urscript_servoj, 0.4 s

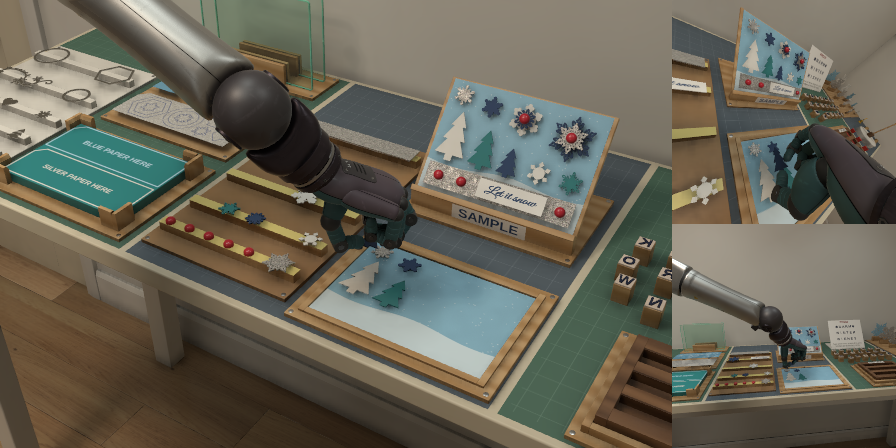R joints 12 87 -64 99 133 41 -71, 355 -478 45, 2 -5 -100, 39 -92 5, 6, tips 18 32 106, 18 62 108, 7 44 66, -10 42 59, -22 41 53. Torso joints 813. Base. Camera -425 -611 644, 80 18 -58, 21 -98 -2
servoj([0.2153, 1.5148, -1.1155, 1.7206, 2.3218, 0.7090, -1.2349])
rq_move(238)
set_thumb([0.018, 0.032, 0.106])
set_index([0.018, 0.062, 0.108])
set_middle([0.007, 0.044, 0.066])
set_ring([-0.010, 0.042, 0.059])
set_little([-0.022, 0.041, 0.053])
set_torso([0.813])
set_base([0.000, 0.000, 0.0000])

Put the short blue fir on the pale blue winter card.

servoj([0.4304, 1.6082, -1.1340, 1.5866, 2.3772, 0.7917, -1.3213])
rq_move(246)
set_thumb([0.018, 0.033, 0.105])
set_index([0.018, 0.059, 0.106])
set_middle([0.007, 0.045, 0.066])
set_little([-0.021, 0.041, 0.053])
